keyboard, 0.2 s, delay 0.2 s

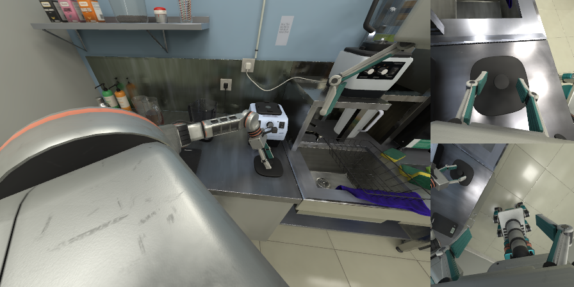R 262 138 189, 0 100 0, 62 0 -79, 144. L 292 576 530, 50 83 -24, -42 0 -91, 72. Camera 1420, 0 65 76, 100 0 0

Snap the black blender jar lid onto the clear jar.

L> x40
